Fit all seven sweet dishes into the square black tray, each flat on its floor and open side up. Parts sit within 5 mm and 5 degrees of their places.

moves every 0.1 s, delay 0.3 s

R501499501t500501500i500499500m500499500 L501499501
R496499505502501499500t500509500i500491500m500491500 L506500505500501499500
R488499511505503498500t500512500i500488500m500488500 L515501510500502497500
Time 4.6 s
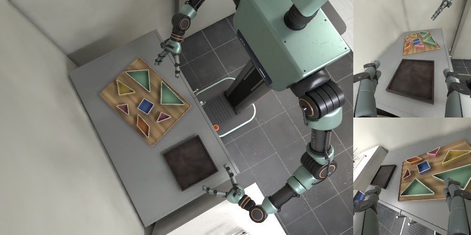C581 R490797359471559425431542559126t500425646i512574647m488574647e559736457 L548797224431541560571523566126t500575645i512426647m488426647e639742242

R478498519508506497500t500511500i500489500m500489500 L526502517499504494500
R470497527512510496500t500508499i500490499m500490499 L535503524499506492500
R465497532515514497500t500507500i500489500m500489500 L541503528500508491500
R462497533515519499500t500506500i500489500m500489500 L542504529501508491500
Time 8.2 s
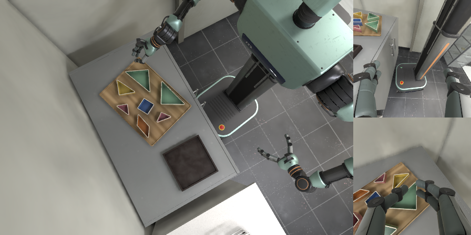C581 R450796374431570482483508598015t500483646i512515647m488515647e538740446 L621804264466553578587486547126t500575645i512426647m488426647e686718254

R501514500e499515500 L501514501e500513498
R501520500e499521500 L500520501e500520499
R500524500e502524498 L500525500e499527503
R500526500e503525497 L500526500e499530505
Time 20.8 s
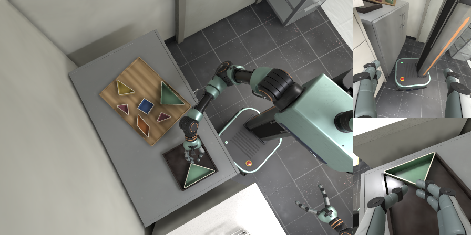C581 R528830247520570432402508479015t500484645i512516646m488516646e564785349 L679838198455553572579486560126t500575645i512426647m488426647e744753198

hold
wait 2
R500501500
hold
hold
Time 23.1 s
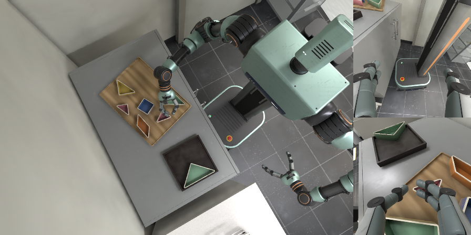C581 R489830315513570430401509490015t500484645i512516646m488516646e537785415 L633838249464553577586486550126t500575645i512426647m488426647e696753243

B496480494
B499491497
hold
hold
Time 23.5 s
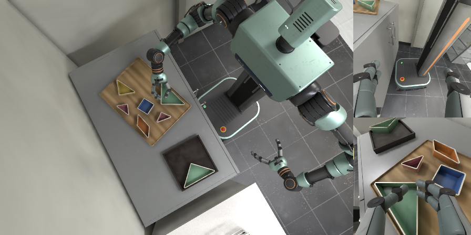C581 R480830335511570429401509493015t500484645i512516646m488516646e532785430 L622838264467553578587486547126t500575645i512426647m488426647e687753253

hold
hold
hold
hold
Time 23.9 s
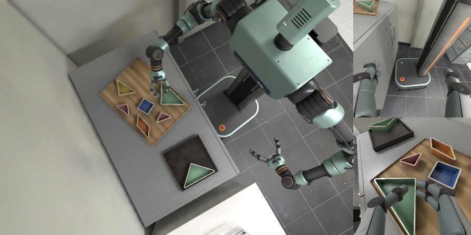C581 R480830334511570430401509494015t500484645i512516646m488516646e532785430 L622839263467553578587486547126t500575645i512426647m488426647e687753253

hold
hold
R499504502
R497511505
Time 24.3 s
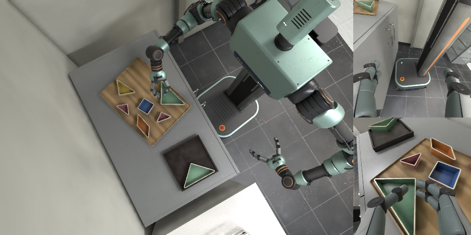C581 R480830335511570430401509494015t500484645i512516646m488516646e532785430 L622838263467553578587486547126t500575645i512426647m488426647e687753253

R498520504
R499525502
R500523500500500501500
R501516500
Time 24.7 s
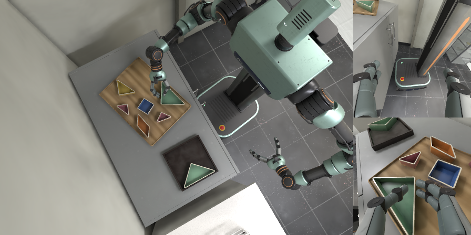C581 R479835336511570430401509494015t500484645i512516646m488516646e533786429 L622838263467553578587486547126t500575645i512426647m488426647e687753253

R501509501
hold
hold
hold
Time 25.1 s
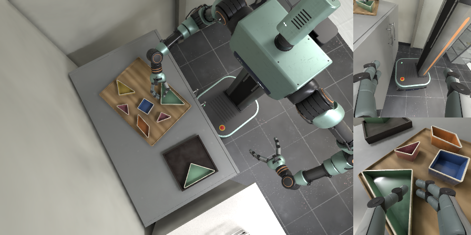C581 R479842335510570430401508494015t500484645i512516646m488516646e535788425 L622839263467553578587486547126t500575645i512426647m488426647e687753253

Rt500505500i500496500m500496500
R501500501
R500501501i500496500m500496500
R500501501t500505500i500496500m500495500
Rt500505500i500496500
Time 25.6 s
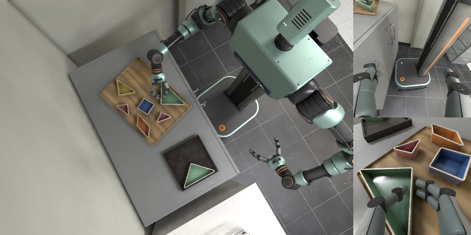C581 R479843336510570430401508494011t500486645i512514646m488514646e535788425 L622839263467553578587486547126t500575645i512426647m488426647e687753253

R501500501t500499500i500496500m500495500
Rt500498500i500496500m500495500
R500498500t500501500i500501500m500500499
R500491500t500514494i500492496m500492496
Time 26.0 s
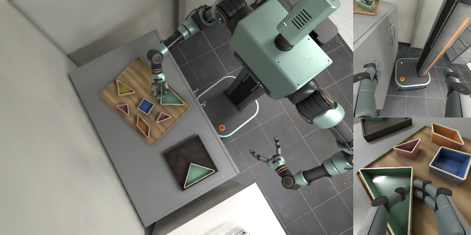C581 R479843336510570430401508494002t500491646i512510646m488509647e535788425 L622838263467553578587486547126t500575645i512426647m488426647e687753253

R500482501t500526486i500483491m500483491
R501473502t500532479i500476486m500476486
R499468505500502500500t500530480i500478488m500475486
R492471518499507500500i500479489
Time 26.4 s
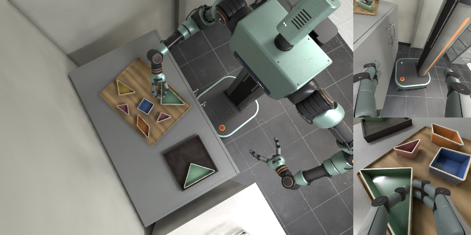C581 R479841336510570430401508494000t500492645i512507646m488508646e534787427 L622839263467553578587486547126t500575645i512426647m488426647e687753253

R485479533499512499500
R482489541500514499500
R482497542500513500500
R485503534499511500500
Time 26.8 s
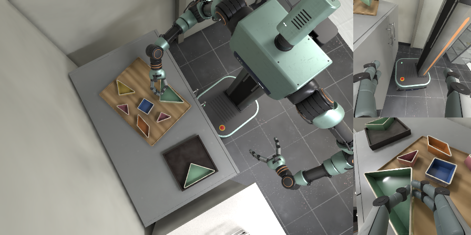C581 R476829343503570429400508503000t500492645i512506645m488507646e529776441 L622839263467553578587486547126t500575645i512426647m488426647e687753253

R489505525499508500500
R494504513500505500500
R498501504
hold
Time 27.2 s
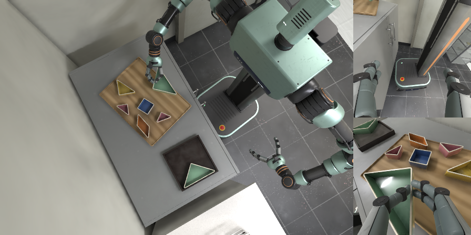C581 R470829356493570429402508518000t500492645i512506645m488507646e523758453 L622838264467553578587486547126t500575645i512426647m488426647e687753253

hold
hold
hold
R502498500
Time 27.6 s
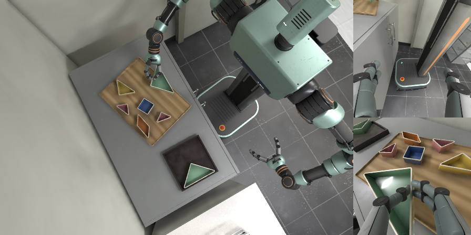C581 R468830358491570430402508521000t500492645i512506645m488507646e523757453 L622838263467553578587486547126t500575645i512426647m488426647e687753253

hold
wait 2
B500502500
B501508500
B503517500
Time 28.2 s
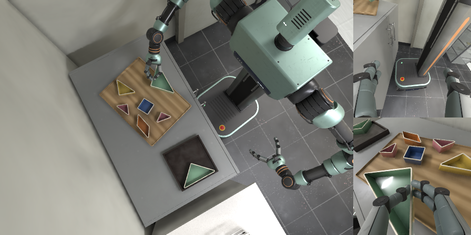C581 R469830358491570430402508521000t500492645i512506645m488507646e523757453 L622838263467553578587486547126t500575645i512426647m488426647e687753253

B504526500
B505534500
B506542500
B508550500
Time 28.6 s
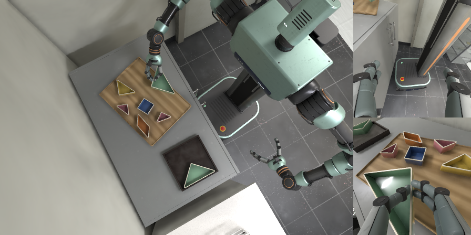C581 R470830355491570429402508521000t500492645i512506645m488507646e526757448 L624838260467553578587486547126t500575645i512426647m488426647e690753248

B509557501
Ri500480490 B510561501
B510563500
B510568500
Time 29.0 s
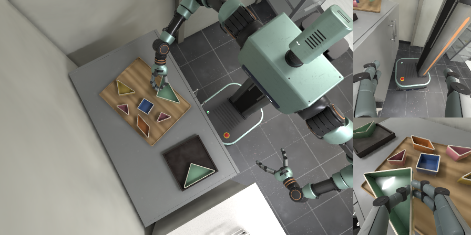C581 R480830338491570429402508521000t500492645i512506645m488507646e536757429 L633838243467553578587486547126t500575645i512426647m488426647e700753230

B510570500
B511571500
B511571500
B511569501
